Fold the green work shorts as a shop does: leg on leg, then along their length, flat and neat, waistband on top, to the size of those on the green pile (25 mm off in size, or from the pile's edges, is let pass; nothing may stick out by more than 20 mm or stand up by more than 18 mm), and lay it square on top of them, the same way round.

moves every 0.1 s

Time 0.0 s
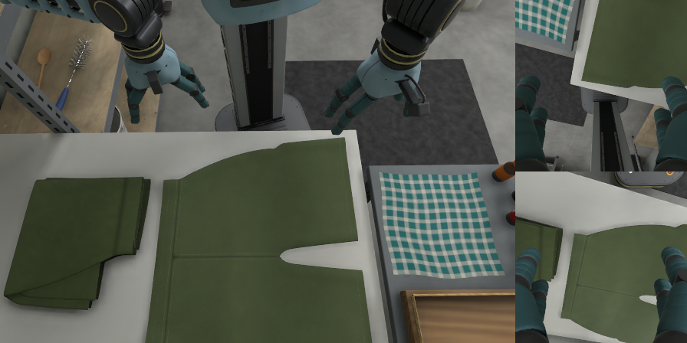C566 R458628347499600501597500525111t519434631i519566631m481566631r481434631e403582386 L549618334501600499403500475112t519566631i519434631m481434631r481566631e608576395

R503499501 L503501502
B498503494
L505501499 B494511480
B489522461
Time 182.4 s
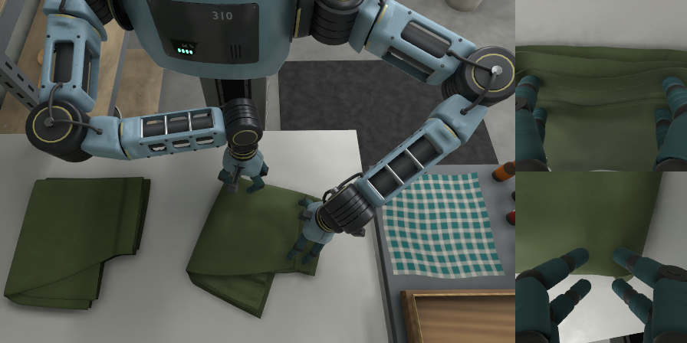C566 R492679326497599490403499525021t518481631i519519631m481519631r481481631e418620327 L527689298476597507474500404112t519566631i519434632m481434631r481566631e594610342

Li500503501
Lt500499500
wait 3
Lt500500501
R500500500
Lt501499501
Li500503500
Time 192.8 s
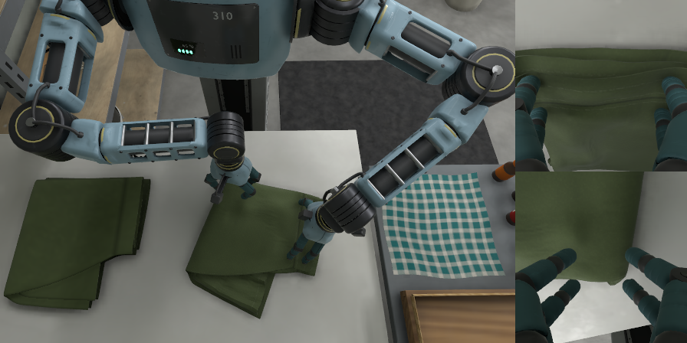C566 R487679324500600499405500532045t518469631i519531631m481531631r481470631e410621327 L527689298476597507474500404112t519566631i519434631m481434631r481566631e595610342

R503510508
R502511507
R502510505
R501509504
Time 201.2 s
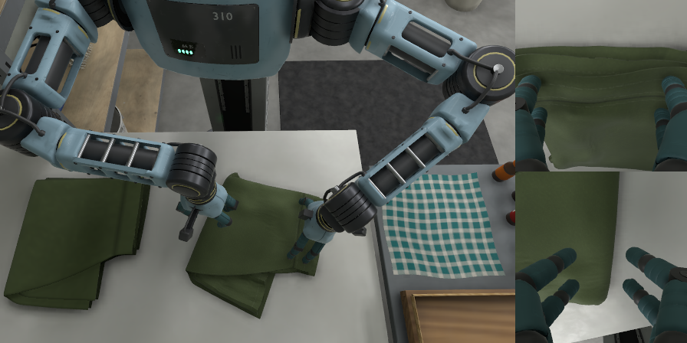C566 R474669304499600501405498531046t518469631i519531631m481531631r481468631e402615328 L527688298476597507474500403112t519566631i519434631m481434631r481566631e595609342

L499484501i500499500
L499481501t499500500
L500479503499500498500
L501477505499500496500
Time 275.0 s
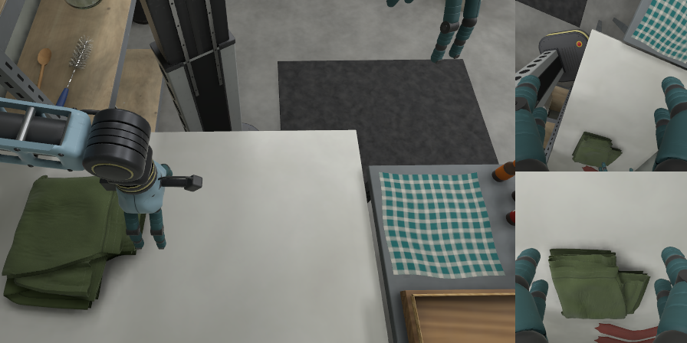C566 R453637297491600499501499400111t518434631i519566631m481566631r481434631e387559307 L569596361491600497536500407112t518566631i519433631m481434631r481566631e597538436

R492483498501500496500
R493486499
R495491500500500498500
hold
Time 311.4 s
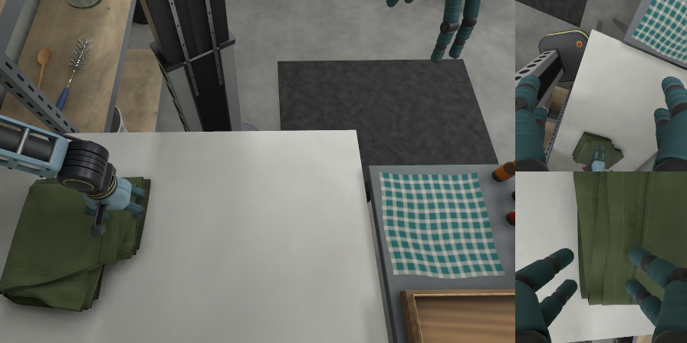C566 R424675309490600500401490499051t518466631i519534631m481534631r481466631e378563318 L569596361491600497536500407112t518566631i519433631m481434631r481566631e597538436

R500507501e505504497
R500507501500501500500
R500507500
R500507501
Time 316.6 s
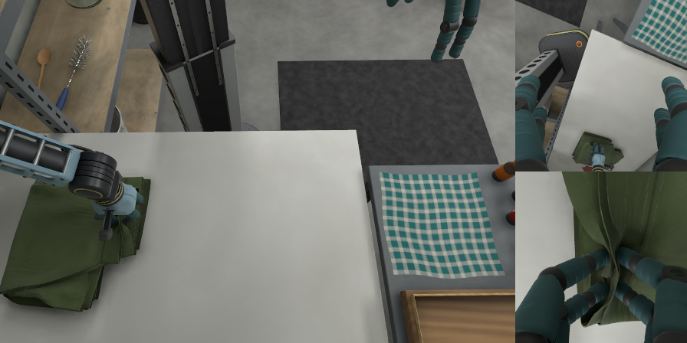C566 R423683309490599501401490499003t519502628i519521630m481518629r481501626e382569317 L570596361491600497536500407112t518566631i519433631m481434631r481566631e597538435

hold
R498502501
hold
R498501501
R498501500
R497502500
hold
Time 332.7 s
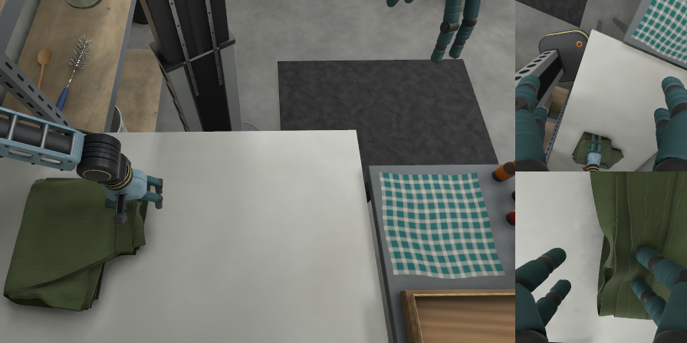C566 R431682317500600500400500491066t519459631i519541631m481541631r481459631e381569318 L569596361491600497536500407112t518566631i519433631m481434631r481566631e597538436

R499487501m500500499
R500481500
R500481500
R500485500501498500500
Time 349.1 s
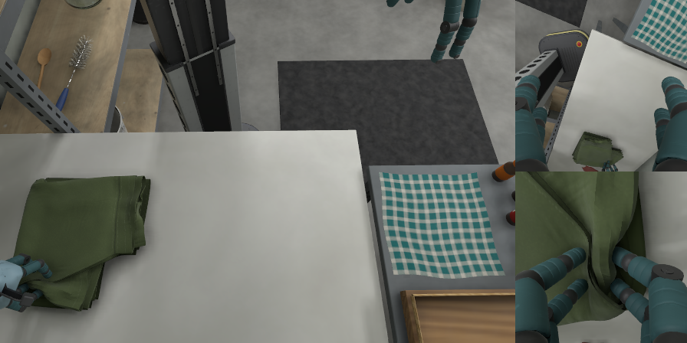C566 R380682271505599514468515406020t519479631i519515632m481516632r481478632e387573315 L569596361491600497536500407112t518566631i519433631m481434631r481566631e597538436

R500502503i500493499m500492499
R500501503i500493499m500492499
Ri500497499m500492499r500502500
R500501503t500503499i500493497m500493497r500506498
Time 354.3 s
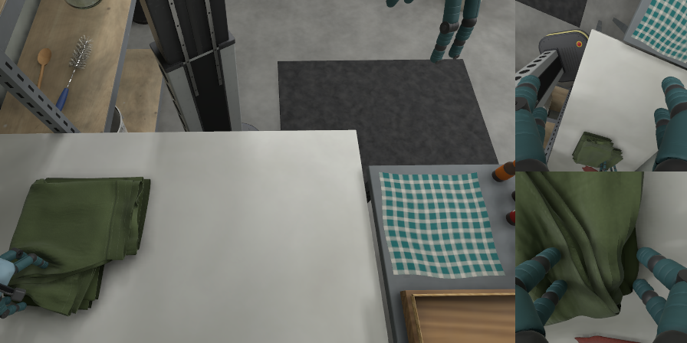C566 R374682270501600505468505405072t519453631i519542631m481542631r481454630e382569317 L569596360491600497536500407112t518566631i519433631m481434631r481566631e597538436

R499499498499500500500t500504500i500495500m500495500r500505500
R499500498t500512500i500487499m500488499r500517500
R499500498498500500500t500517499i500480497m500481497r500525498
R499500497t500515499i500482497m500482497r500522498
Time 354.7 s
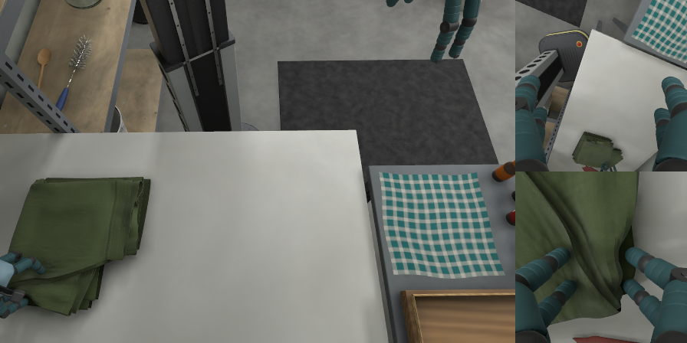C566 R374682269501600504468504405045t519466630i519527630m481528630r481469630e383569317 L569596361491600497536500407112t518566631i519433631m481434631r481566631e597538436

R499500497t500511499m500488498
R498500497t500508500i500495500m500494500
R499500497499500501500m500498501r500504500
R499500497i500501501m500500501
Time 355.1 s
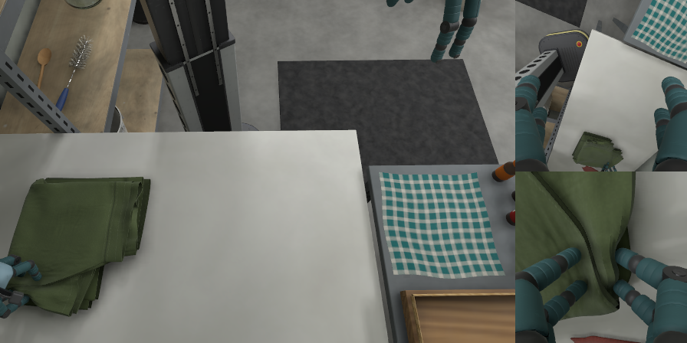C566 R374682268501600503468503405030t519474630i519520629m481521629r481477629e383570317 L569596361491600497536500407112t518566631i519433631m481434631r481566631e597538436

R498500497498500501500i500501501m500501501r500502501
R498500497i500501501r500502501
Ri500502501m500501501r500501501
Rt500501500
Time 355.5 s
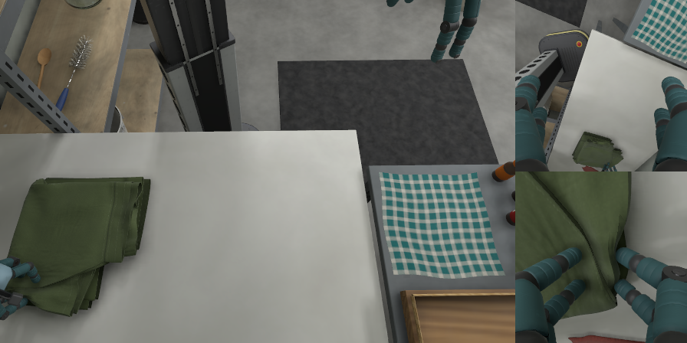C566 R373682268500600502468502405031t519474630i519522630m481522631r481475631e383570317 L570596361491600497536500407112t518566631i519433631m481434631r481566631e597538436

Rm500501501
Rm500501500
Ri500501500
Rm500501500
hold
Rr500502499
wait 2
Rr500502500
hold
R499497500
R499492500
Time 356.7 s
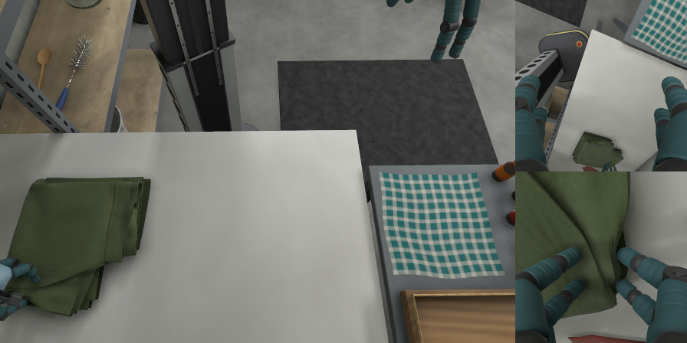C566 R373681267500600502468502405033t519474630i519523631m481523631r481475631e383570317 L569596361491600497536500407112t518566631i519433631m481434631r481566631e597538436

R499489500
R500488501
R500490501
hold
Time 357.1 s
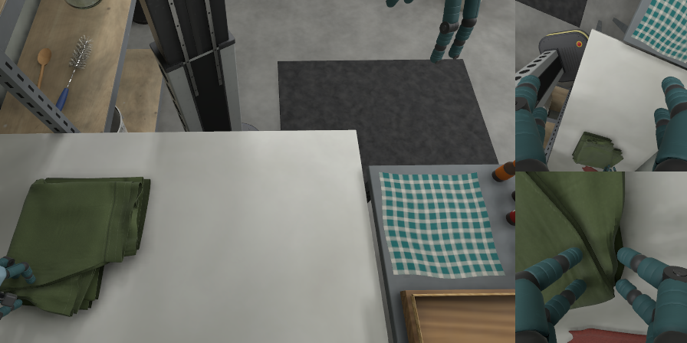C566 R373678267500600502468501405032t519475630i519523631m481523631r481476631e380566317 L569596360491600497536500407112t518566631i519433631m481434631r481566631e597538436

Rt500490500i500512500m500511500r500489500
Rt500484500i500518500m500518500r500483500
hold
Rt500492500i500509500
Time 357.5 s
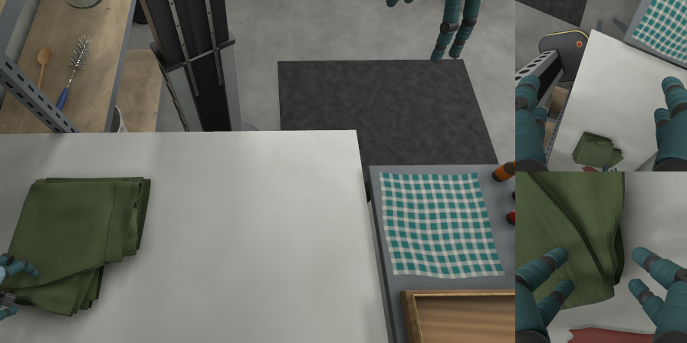C566 R373677267500600502468502405062t519460630i519539631m481539631r481462631e380565317 L569596360491600497536500407112t518566631i519433631m481434631r481566631e597538436

Rm500504500
R500498502500501500500t500500501m500501500
R501496503500504500500
R501494504500507500500
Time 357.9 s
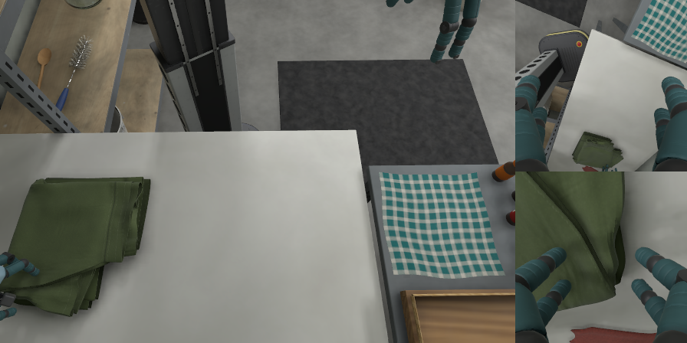C566 R374677267500600502466502406065t519459631i519540631m481541631r481460631e380565317 L569596360491600497536500407112t518566631i519433631m481434631r481566631e597538436

R501491504500510500500
R501490505500512499500
R501489505500513499500
R501489505500512499500
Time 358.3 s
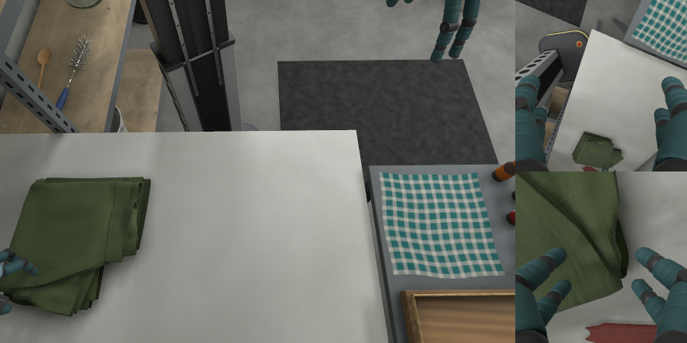C566 R374674269501600502454502411064t519460631i519540631m481541631r481460631e377561318 L569596360491600497536500407112t518566631i519433631m481434631r481566631e597538436

R502491505500511500500
R502493504500508500500
R501495503500505500500
hold
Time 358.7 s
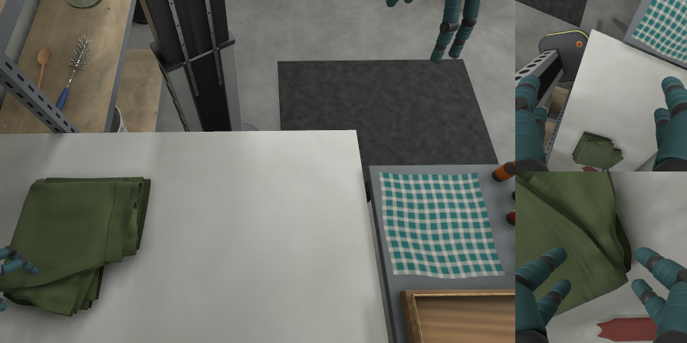C566 R374672269501600501446502416064t519460631i519540631m481541631r481460631e376558318 L569596360491600497536500407112t518566631i519433631m481434631r481566631e597538436

hold
hold
R500500504500507499500
R499500507501514499500
R499500510501519498500
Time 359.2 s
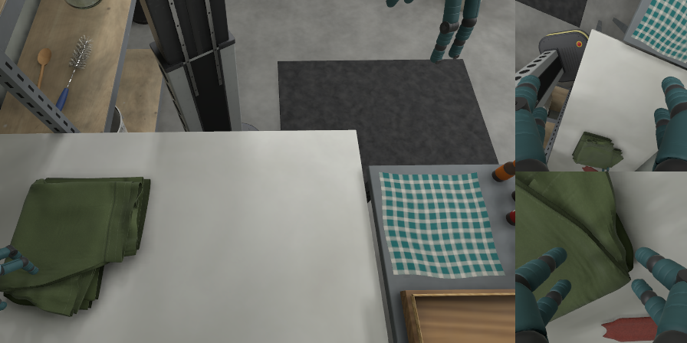C566 R374672270502600502440503420064t519460631i519540631m481541631r481460631e375558319 L569596360491600497536500407112t518566631i519433631m481434631r481566631e597538436

R499499511501521498500
R499499510501522498500
R499499509501522498500
R499500509501522498500
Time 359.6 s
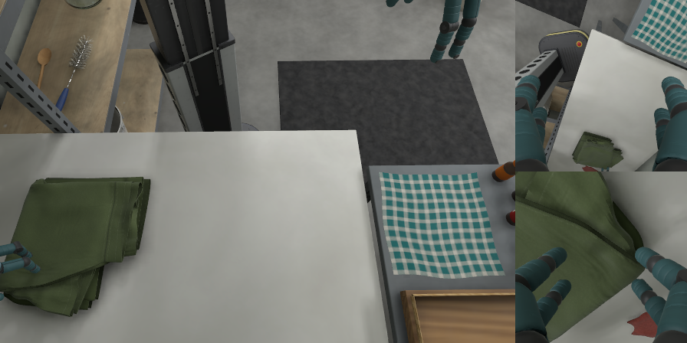C566 R374672273505600502423505437064t519460631i519540631m481541631r481460631e374556319 L569596361491600497536500407112t518566631i519433631m481434631r481566631e597538436

R499500509501521497500
R500500508501521497500
R500500507502521498500
R500501506502522498500
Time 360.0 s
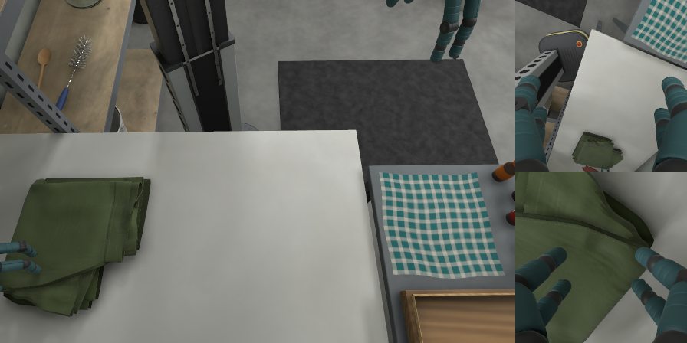C566 R374672276508600502410508458064t519460631i519540631m481541631r481460631e373555320 L569596360491600497536500407112t518566631i519433631m481434631r481566631e597538436

R500501506501522498500
R499501505501521498500
R499501505501521498500
R499501504501521498500
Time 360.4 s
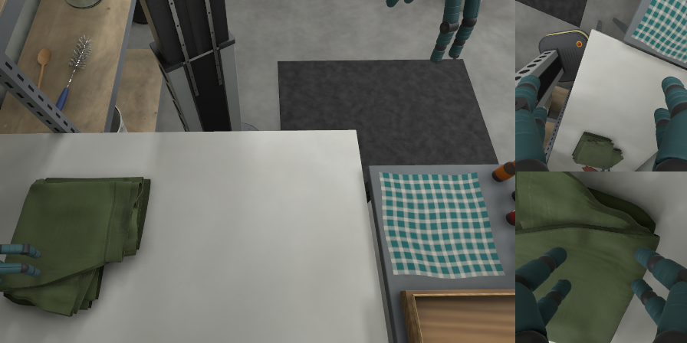C566 R374672277511599501403511479064t519460631i519540631m481541631r481460631e373555321 L569596360491600497536500407112t518566631i519433631m481434631r481566631e597538436

R500501503501520498500
R499502502501515498500
R499504501
R498507501
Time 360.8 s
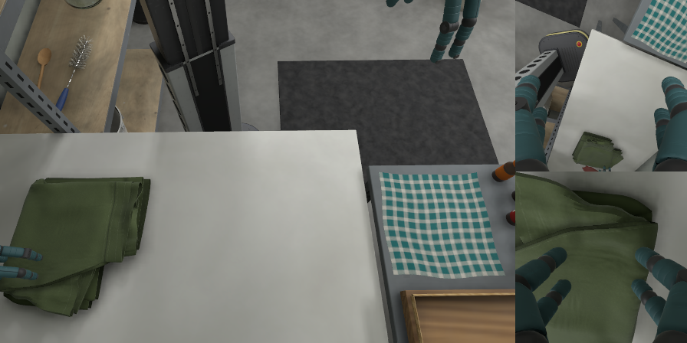C566 R374673278513599500401513501064t519460631i519540631m481541631r481460631e373556321 L569596360491600497536500407112t518566631i519433631m481434631r481566631e597538436

R498508501
R498508501
R498508501
R498507501
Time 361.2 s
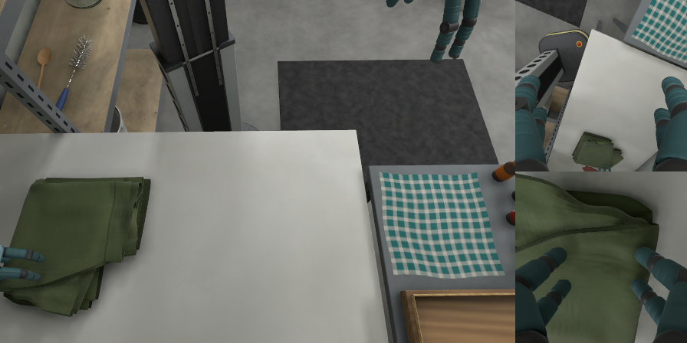C566 R373676277513599500401513502064t519460631i519540631m481541631r481460631e374559321 L569596360491600497536500407112t518566631i519433631m481434631r481566631e597538436

R499506501
R499504501
R499503501
R499503501
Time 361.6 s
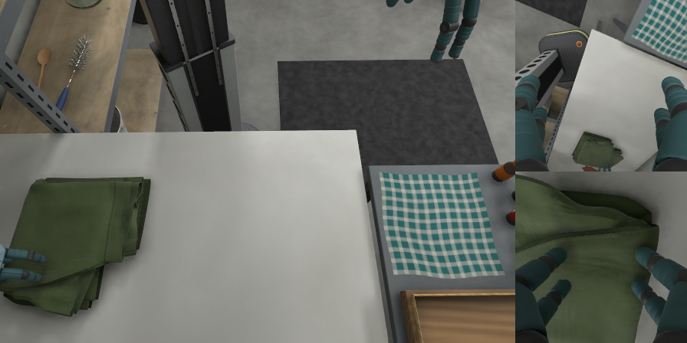C566 R373678277513599500401513502064t519460631i519540631m481541631r481460631e375561321 L569596360491600497536500407112t518566631i519433631m481434631r481566631e597538436

hold
hold
hold
R500500501
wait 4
R501501501
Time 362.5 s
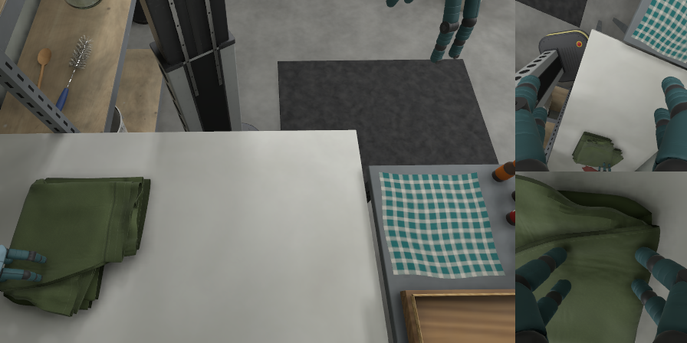C566 R373679277513599500401513502064t519460631i519540631m481541631r481460631e375562321 L569596360491600497536500407112t518566631i519433631m481434631r481566631e597538436

R501503501i500500501
R501505501
R501505501
R501506501
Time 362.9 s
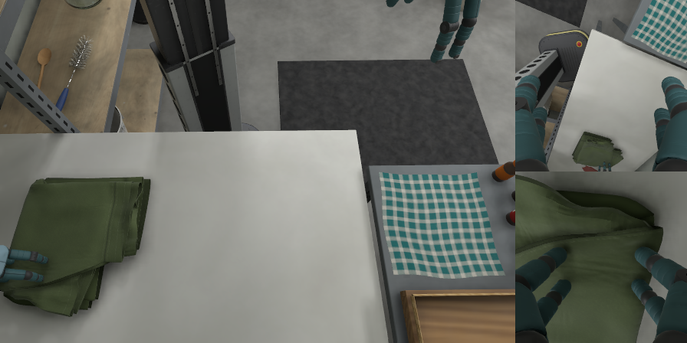C566 R373680277513599500401513502064t519460631i519540632m481541631r481460631e376563321 L569596361491600497536500407112t518566631i519433631m481434631r481566631e597538436

R501506502i500501500
hold
hold
hold
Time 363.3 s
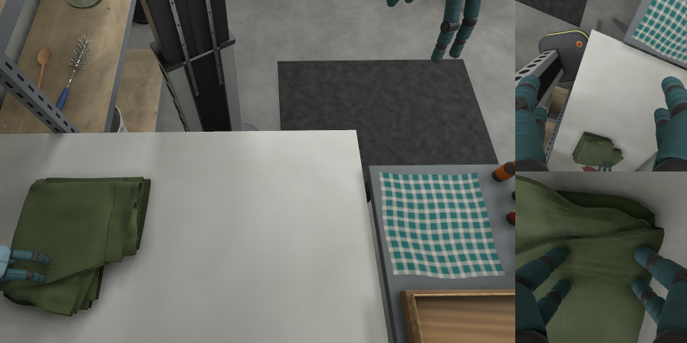C566 R373681277512599499401512501064t519460631i519540631m481541631r481460631e377564321 L570596361491599497536500407112t518566631i519433631m481434631r481566631e597537436

R500504502m500500501
Ri500502500
R501505502
hold
hold
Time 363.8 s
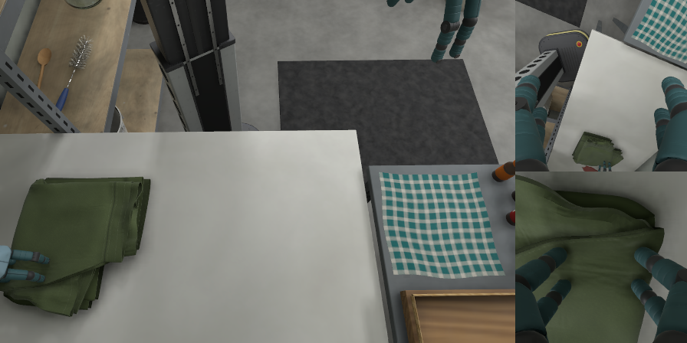C566 R373681277512599499401512501064t519460631i519540631m481540631r481460631e377564320 L570596361491599497536500407112t518566631i519433631m481434631r481566631e597538436

hold
hold
Ri500503500
hold
hold
Ri500503501
hold
Rm500501501
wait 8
Ri500503500
Rm500501500
Rm500500499
Rm500500499
Rm500500501
Ri500504501m500500501
hold
hold
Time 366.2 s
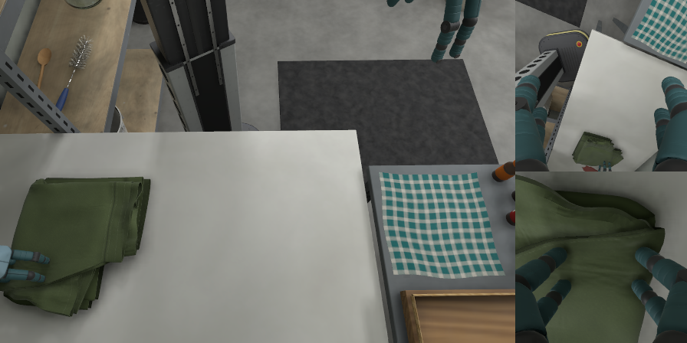C566 R373681277511599499401512501065t519460631i519541631m481541631r481460631e377564320 L570596361491599497536500407112t518566631i519433631m481434631r481566631e597538436

Rm500500501
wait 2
R500504502
R500498502
R500491502
R500487502i500503500
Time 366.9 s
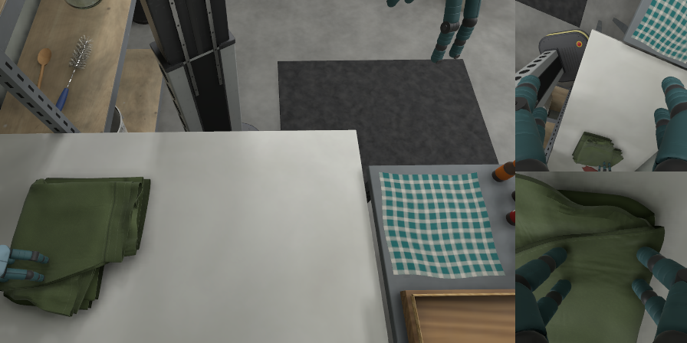C566 R373680277512599500401512501066t519460631i519543632m481541631r481460631e376563321 L569596360491600497536500407112t518566631i519433631m481434631r481566631e597538436

R500486502
R500488507i500499500m500499500
R501491514i500498500
R501495524500500499500i500497499
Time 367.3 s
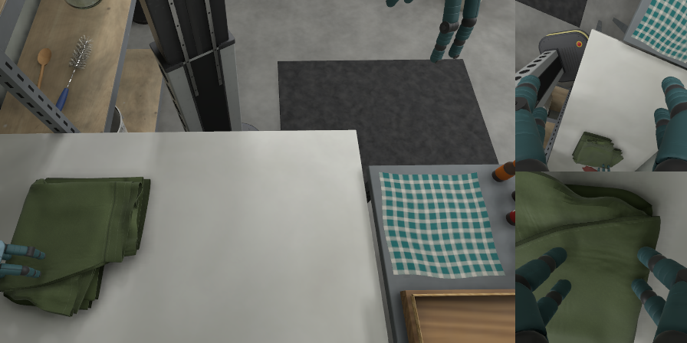C566 R373676280513599500401513502066t519460631i519542632m481541632r481460631e374558321 L569596360491600497536500407112t518566631i519433631m481434631r481566631e597538436

R500496532
R499497538i500499500
R499498539501500499500
R499499534
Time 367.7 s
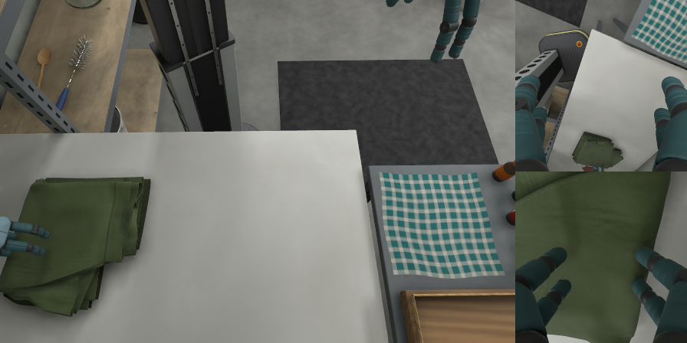C566 R374675292514599500401514502065t519460631i519541631m481541632r481460631e371552323 L569596361491600497536500407112t518566631i519433631m481434631r481566631e597538436

R499499526
R499501515
R499503508
R499506503
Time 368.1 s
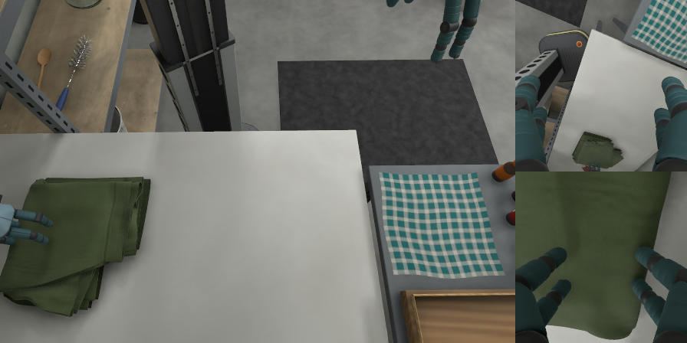C566 R374676297514599500401514502065t519460631i519541631m481541632r481460631e370550323 L569596360491600497536500407112t518566631i519433631m481434631r481566631e597538435

R498508502
R498509501
R498508501
R499507501
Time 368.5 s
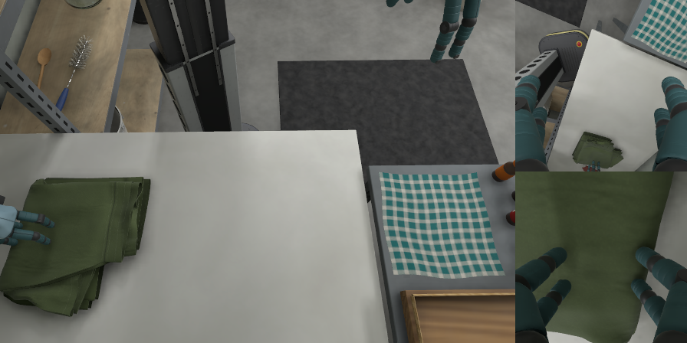C566 R373679297514599500401514502065t519460631i519541631m481540632r481460631e370553324 L569596360491600497536500407112t518566631i519433631m481434631r481566631e597538436

R499506501
R499505501
R499505501m500501499
hold
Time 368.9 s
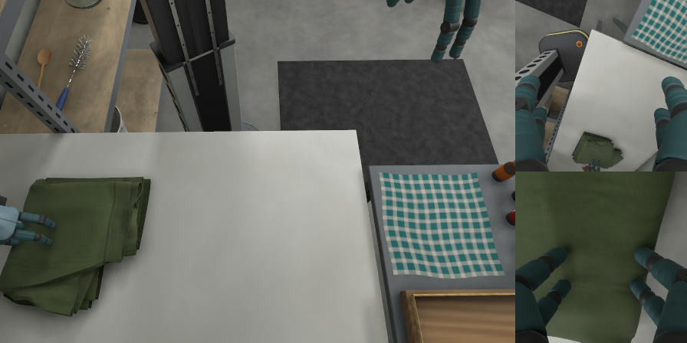C566 R373680297514599500401514502063t519460631i519539631m481539631r481460631e371555324 L570596361491600497536500407112t518566631i519433631m481434631r481566631e597537435

hold
R500502501500500499500
Rm500503500
Ri500502500
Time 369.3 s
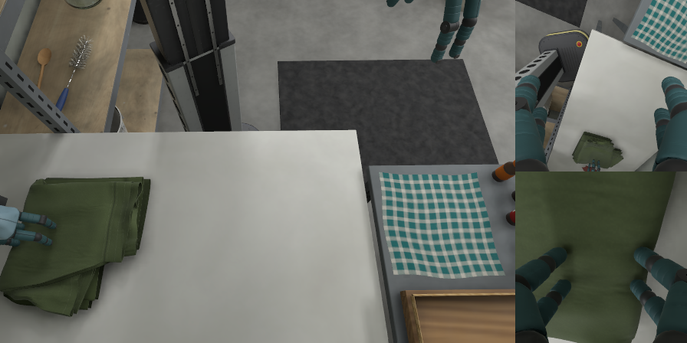C566 R373681297514599500401514502063t519460631i519540631m481539630r481460631e371555324 L570596361491600497536500407112t518566631i519433631m481434631r481566631e597538436

hold
Rm500504501
R500502501i500502500
R500503501
R500504501i500503500
R500504501
R500504501m500504500
hold
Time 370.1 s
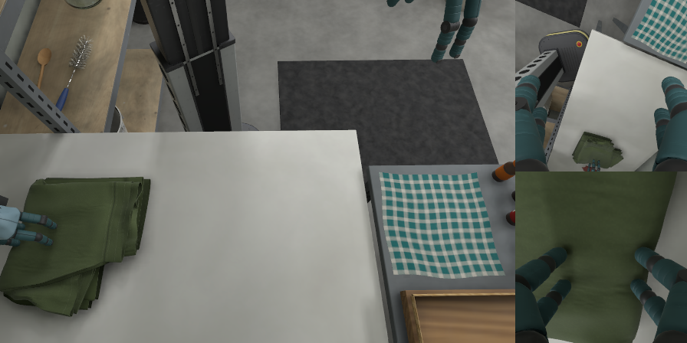C566 R373681297514599500401514502064t519460631i519540631m481540631r481460631e371555324 L570596361491599497536500407112t518566631i519433631m481434631r481566631e597538436

R500505501
Rm500505500
Rm500505501
hold
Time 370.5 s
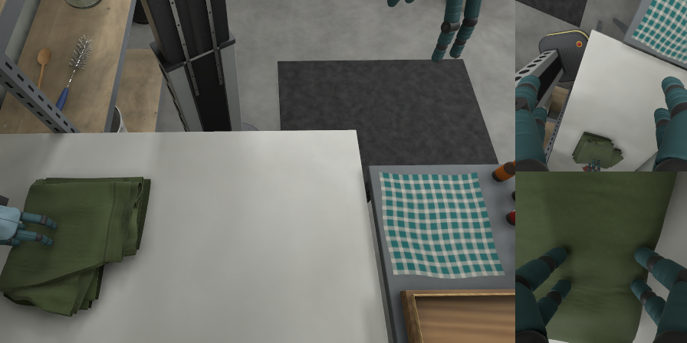C566 R373681297513599500401513501064t519460631i519540631m481540631r481460631e371556324 L570596361491599497536500407112t518566631i519433631m481434631r481566631e597538435

Ri500504501
Rm500506501
R500505501
hold
Rm500506500
hold
hold
hold
hold
Rm500506500
hold
Ri500504501
Rm500507500
hold
Ri500505500
hold
Rm500506500
hold
hold
hold
Rm500505500
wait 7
Rm500504500
Rm500504501
hold
hold
hold
hold
hold
Rm500504500
Ri500504501
hold
hold
hold
hold
hold
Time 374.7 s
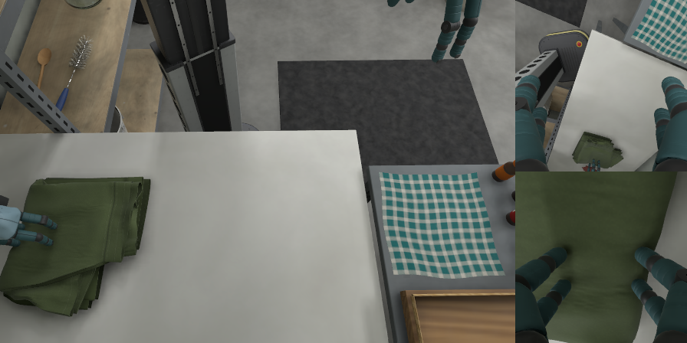C566 R373681297513599500401513501064t519460631i519540631m481541631r481460631e371556324 L570596361491599497536500407112t518566631i519433631m481434631r481566631e597538435

hold
Ri500505500
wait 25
Rm500503500
hold
R500500501
R500492501
R500487501
R500484501
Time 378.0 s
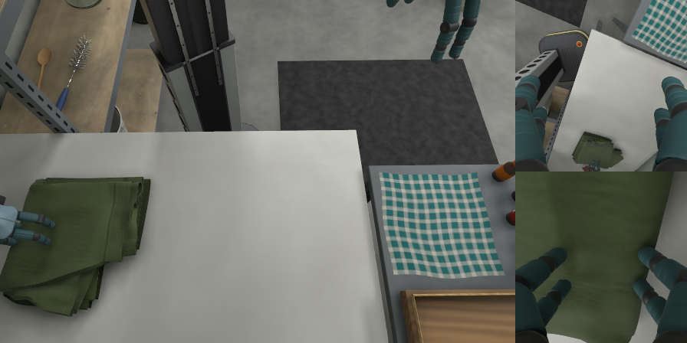C566 R373679297514599500401514502068t519460631i519544631m481543631r481460631e370553324 L569596360491600497536500407112t518566631i519433631m481434631r481566631e597538435

R501486505i500499500m500499500
R502489510502499500500i500497500m500498500
R503493519503499500500i500496500
R503495528503499500500
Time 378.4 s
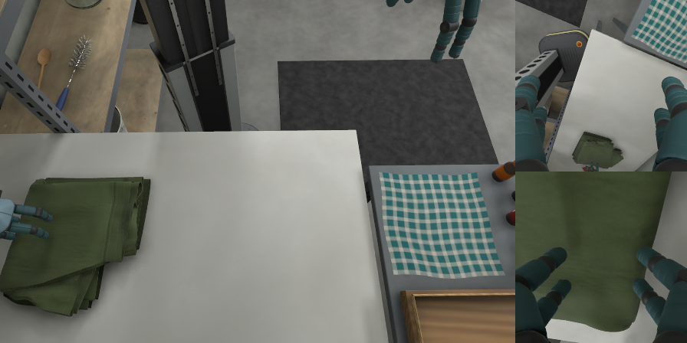C566 R373675300514599502401514501066t519460631i519542631m481542631r481460631e370549324 L569596360491600497536500407112t518566631i519433631m481434631r481566631e597538435

R503497535503499500500m500499500
R503498539504499500500
R503498535504499500500
R503498529504499500500
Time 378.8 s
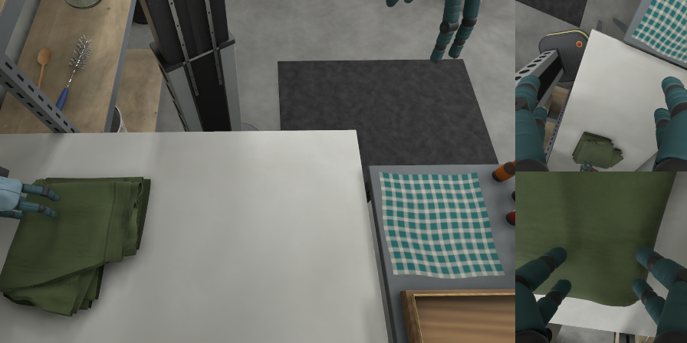C566 R375674312514599506401514501065t519460631i519541631m481541631r481460631e369545324 L569596361491600497536500407112t518566631i519433631m481434631r481566631e597538436

R502500520
R500503511
R499507505
R498510502
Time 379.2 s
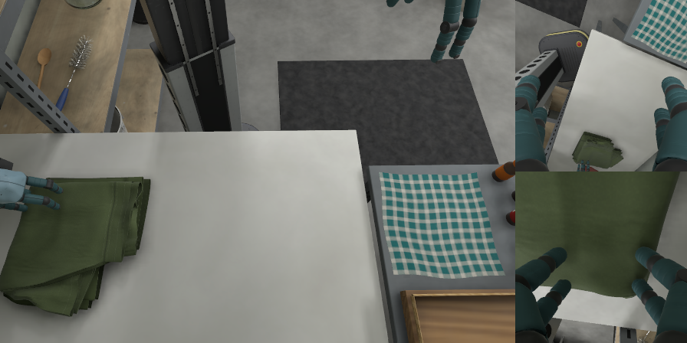C566 R375676316514599508401514500065t519460631i519541631m481541631r481460631e369546324 L569596360491600497536500407112t518566631i519433631m481434631r481566631e597538435

R498511502
R498510502
R498508502
R498507501
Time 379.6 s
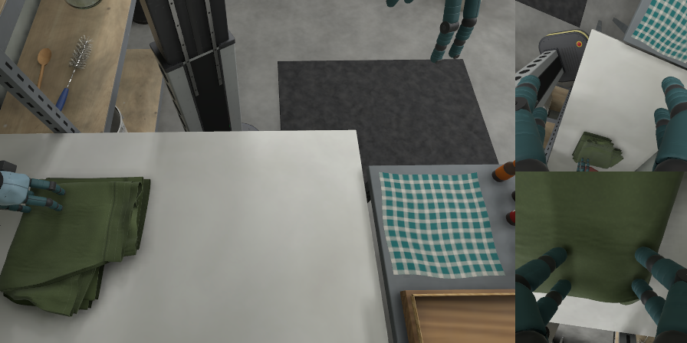C566 R375679316514599508401514500064t519460631i519540631m481541631r481460631e369549325 L569596360491600497536500407112t518566631i519433631m481434631r481566631e597538435

R499506501
R499505501
hold
R500503501i500502500
